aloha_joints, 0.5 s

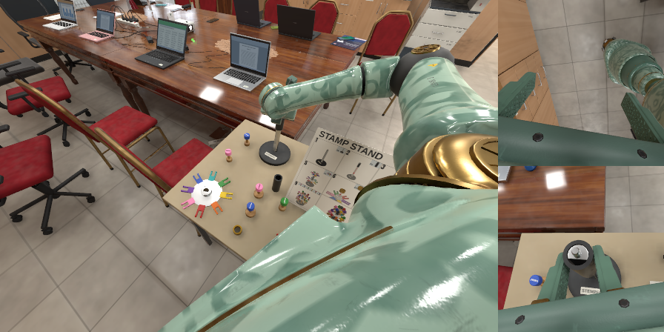R joints 92 68 -110 110 67 -99 -38, 487 -479 1007, 39 -59 -70, -83 -55 0, 31. L joints 120 2 56 114 2 135 0, 170 502 1313, 0 0 -100, 0 -100 0, 110. Torso joints 396. Base. Head -37 53. Camera 107 -44 1425, 49 -36 -79, -60 -80 0
[2.087, 0.037, 0.977, 1.984, 0.031, 2.360, 0.005, 1.00, 1.600, 1.181, -1.916, 1.914, 1.164, -1.733, -0.660, 0.28, 0.396, 0.000, 0.000, 0.000, -0.638, 0.919]

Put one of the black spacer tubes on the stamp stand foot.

[2.093, 0.037, 0.975, 1.980, 0.026, 2.361, 0.006, 1.00, 1.416, 1.054, -2.000, 1.729, 0.952, -1.526, -0.564, 0.18, 0.395, 0.000, 0.000, 0.001, -0.637, 0.919]
